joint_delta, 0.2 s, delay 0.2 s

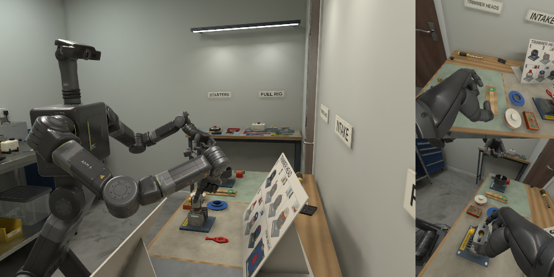R joints 56 25 -44 72 91 -92 -32, 470 -94 994, -41 9 -91, 25 97 -2, 35, tips 15 12 124, 15 80 125, 6 45 63, -10 43 56, -22 42 51. L joints 19 52 -2 106 78 -64 37, 487 288 1075, 8 -71 -70, -99 -11 0, 24, tips 16 -20 106, 16 -75 107, 6 -44 73, -10 -40 65, -21 -39 59. Torso joints 382. Base. Camera 528 -1096 1420, -2 98 -20, 100 1 -3

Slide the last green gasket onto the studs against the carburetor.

R522530537502523490577511t500492500i500508500m500498507r500498506l500499503 L656444329412379448421501t500501500i500500501m500500502r500500501l500500501 B500500500
